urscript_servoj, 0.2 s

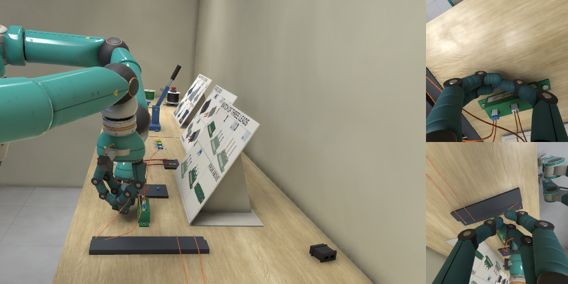R joints 61 74 -41 121 87 -81 -103, 425 -217 131, 9 24 -97, -95 32 -1, 0, tips 0 2 144, 12 20 145, -12 5 147. L joints 106 29 -102 91 97 -62 -36, 428 -13 16, -7 -2 -100, 44 90 -5, 1, tips 0 11 129, 12 -1 128, -12 -13 131. Torso joints 452. Base. Camera 421 -1020 435, 21 95 -22, 98 -19 9
servoj([1.0721, 1.2986, -0.7108, 2.1196, 1.5260, -1.4188, -1.7962]) # right
rq_move(255) # right
set_thumb([0.000, 0.002, 0.144]) # right
set_index([0.012, 0.020, 0.145]) # right
set_middle([-0.012, 0.005, 0.147]) # right
servoj([1.8515, 0.5143, -1.7735, 1.5867, 1.7010, -1.0740, -0.6284]) # left
rq_move(253) # left
set_thumb([0.000, 0.011, 0.129]) # left
set_index([0.012, -0.001, 0.128]) # left
set_middle([-0.012, -0.013, 0.131]) # left
set_torso([0.452])
set_base([0.000, 0.000, 0.0000])

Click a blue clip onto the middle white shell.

set_thumb([0.000, 0.007, 0.141]) # right
set_middle([-0.012, -0.003, 0.144]) # right
servoj([1.8587, 0.5212, -1.7607, 1.5690, 1.7189, -1.0913, -0.6545]) # left
rq_move(255) # left
set_thumb([0.000, 0.005, 0.125]) # left
set_middle([-0.012, -0.004, 0.127]) # left
